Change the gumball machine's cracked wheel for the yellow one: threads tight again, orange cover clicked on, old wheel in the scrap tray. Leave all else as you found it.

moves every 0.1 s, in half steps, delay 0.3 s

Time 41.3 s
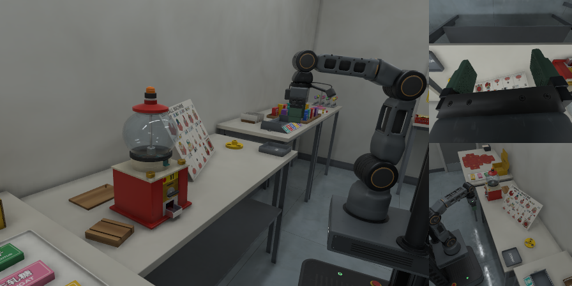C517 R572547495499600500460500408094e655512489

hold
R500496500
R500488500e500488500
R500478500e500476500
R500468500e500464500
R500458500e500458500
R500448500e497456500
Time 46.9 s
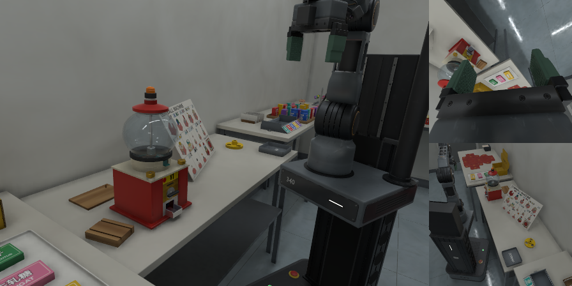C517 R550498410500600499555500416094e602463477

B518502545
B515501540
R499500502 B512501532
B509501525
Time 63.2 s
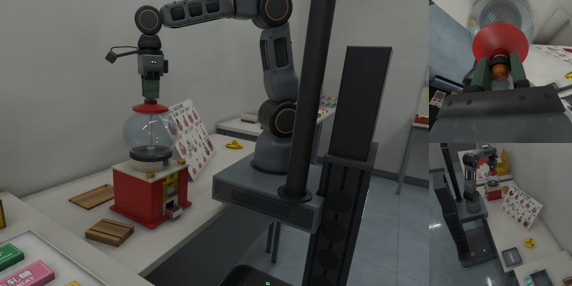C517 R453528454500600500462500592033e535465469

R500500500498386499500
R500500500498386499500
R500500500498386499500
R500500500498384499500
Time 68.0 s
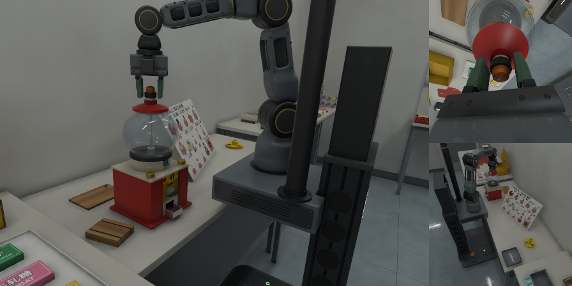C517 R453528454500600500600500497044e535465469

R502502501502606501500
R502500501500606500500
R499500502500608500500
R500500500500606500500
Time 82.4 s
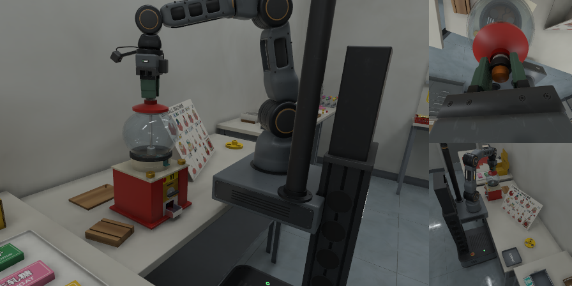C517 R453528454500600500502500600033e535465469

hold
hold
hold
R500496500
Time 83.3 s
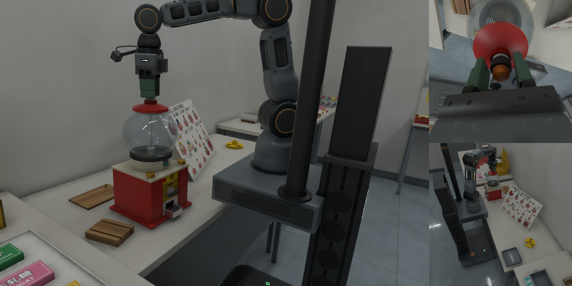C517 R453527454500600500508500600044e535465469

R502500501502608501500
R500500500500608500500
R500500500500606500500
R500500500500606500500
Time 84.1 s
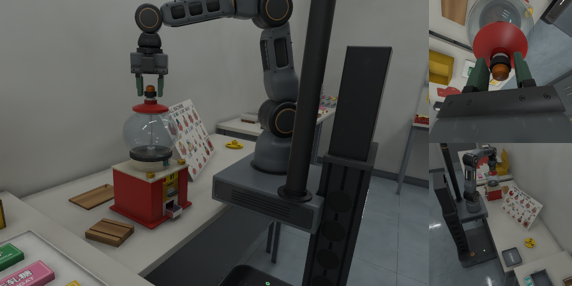C517 R453527454500600500600500497044e535465469

R500500500500608500500
R500500500500606500500
R500500500502606501500
R500500500503608500500
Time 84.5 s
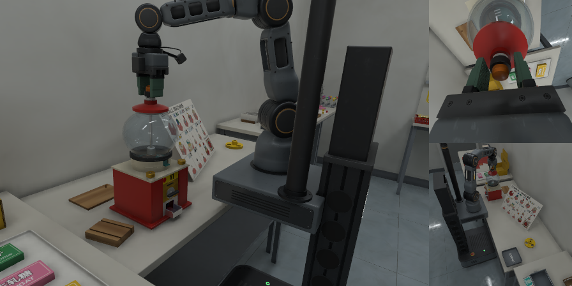C517 R453527454500600500569500427044e535465469

R500500500500608500500
R500500500500606500500
R502498501500606500500
R500500500500608500500
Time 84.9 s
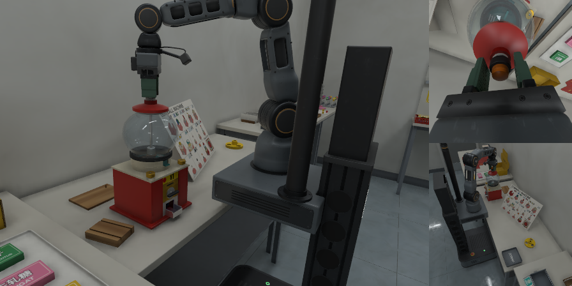C517 R453527454500600500498500400044e535465469

R500500500502608501500
R500500500502608501500
R500500500500606500500
R500500500500606500500
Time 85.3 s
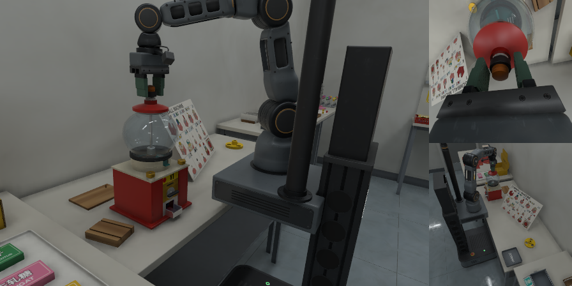C517 R453527454500600500428500431044e535465469

R500500500500608500500
R500500500500608500500
R500500500501608498500
R500500500503600500500
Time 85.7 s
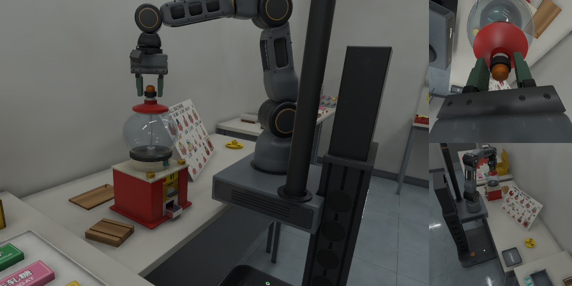C517 R453527454500600500400500501044e535465469

R500500500502564501500
hold
R500498503500504500500
hold
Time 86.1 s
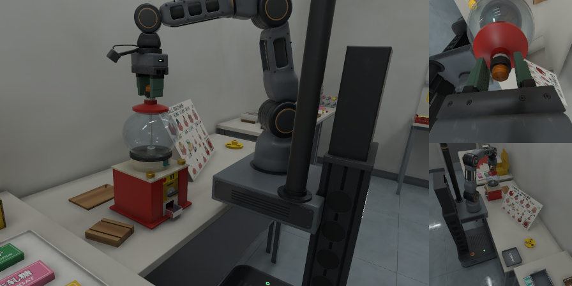C517 R453527454500600500427500568044e535465469

R500500500
R500500500500506500500
R500500500500542500500
R500500500500576500500
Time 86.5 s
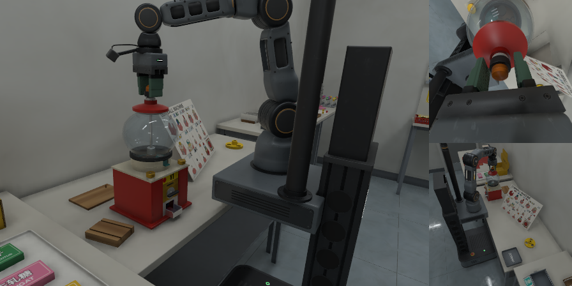C517 R453527454500600500430500571044e535465469

R500500500500560500500
hold
hold
R500500500500500500460
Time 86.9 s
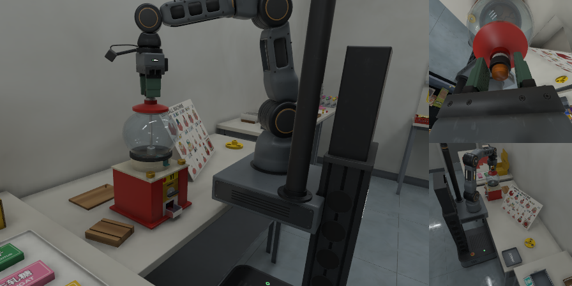C517 R453527454500600500458500591044e535465469

R500500500500500500460
R500500500500500500460
hold
R500500500500500500461
hold
R500500500500492500500
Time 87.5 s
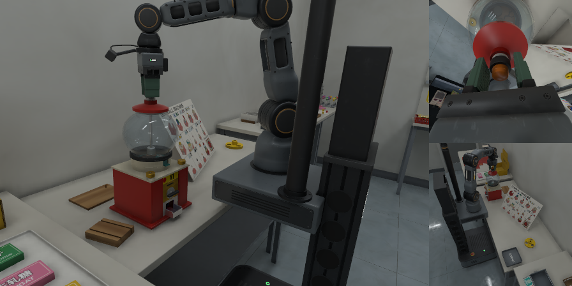C517 R453527454500600500462500593039e535465469

R500500500500456500500
R500500500500418500500
R500500500500400500500
R500500500498396499500
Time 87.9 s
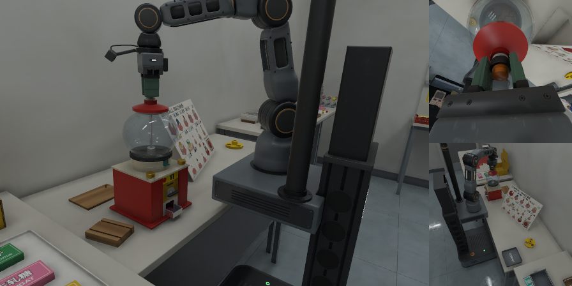C517 R453527454500600500461500592031e535465469

R500500500498394499500
R500500500498394499500
R500500500498394499500
R500500500498394499500
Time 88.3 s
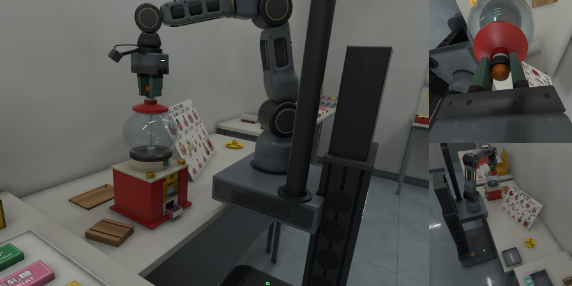C517 R453527454500600500413500548031e535465469

R500500500498394499500
R500500500498394499500
R499500502498394499500
R499500502500394500500
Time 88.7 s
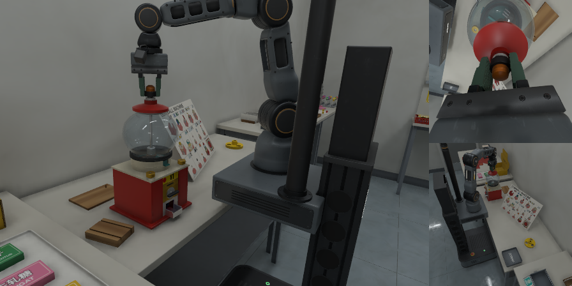C517 R453527454500600500404500473031e535465469

R500500500499394502500
R500502500500394500500
R500502500498396499500
R500502500498394499500
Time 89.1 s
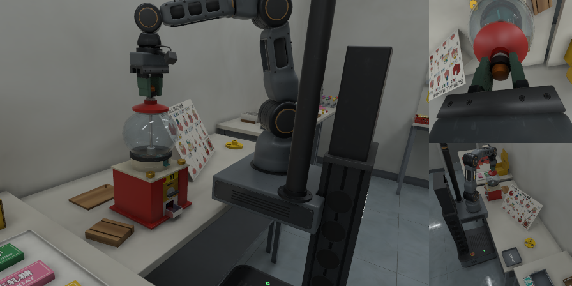C517 R453527454500600500449500414031e535465469

R500502500498394499500
R500502500498394499500
R500502500498394499500
R500502500498394499500
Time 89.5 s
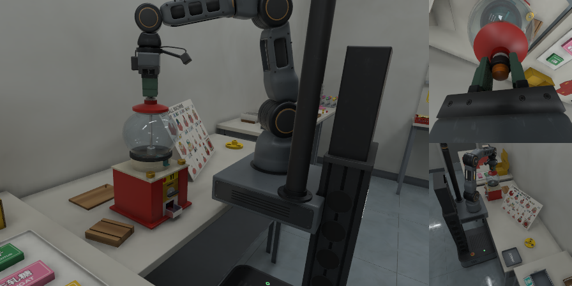C517 R453527454500600500523500403031e535465469

R500502500498394499500
R500502500498394499500
R500502500498394499500
R500502500498400499500
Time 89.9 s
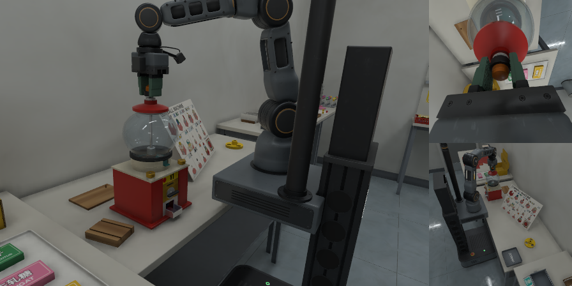C517 R453526454500600500584500446031e535465469

R500498500500438500500
R500494500500478500500
R500492500500496500500
hold
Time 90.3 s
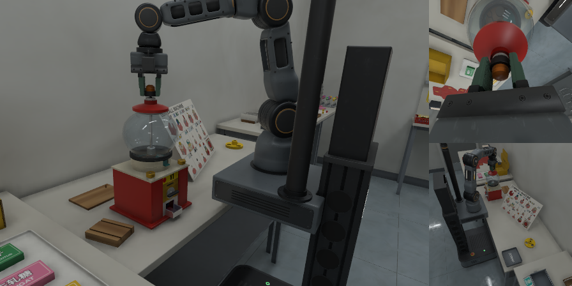C517 R453526454500600500598500520031e535465469

hold
hold
R500476500
R500454497500502500500
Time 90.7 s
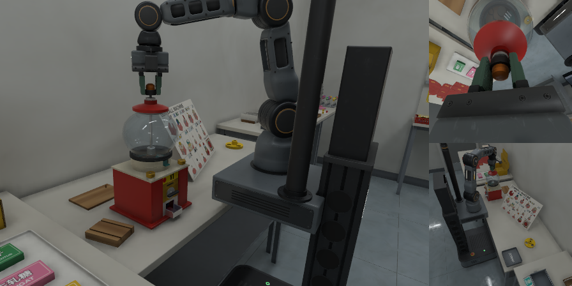C517 R453525454500600500596500530031e535465469

R501450486500508500500
R503466470500514500500
R505496448500524500500
R506524434500532500500
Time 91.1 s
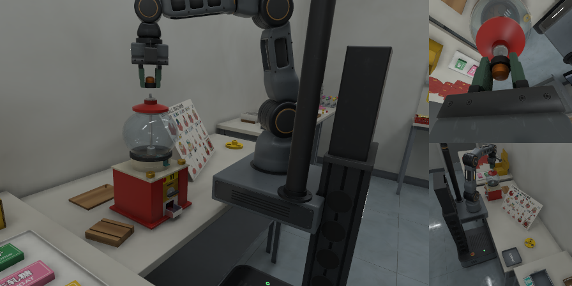C517 R453519453500600500596500528031e536465469

R507544429500538500500
R508552435500538500500
R508560441500538500500
R506562444500538500500
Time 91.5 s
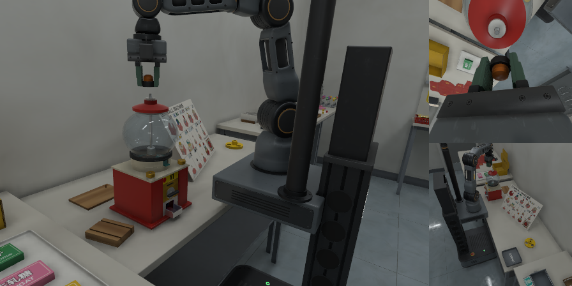C517 R454520442500600500600500510031e535465467

R505566445500538500500
R505568448499538502500
R507570452499538502500
R506570457500538500500
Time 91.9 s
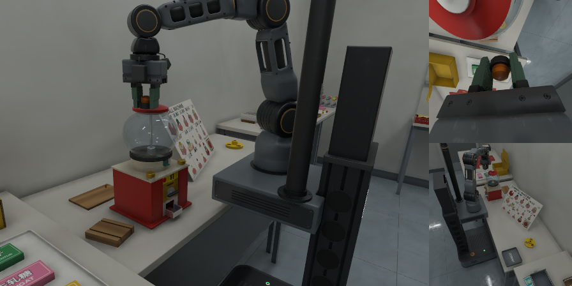C517 R455533429500600501598500481031e531466463

R505572458500540500500
R504572460500538500500
R504576462500538500500
R504578465499538502500
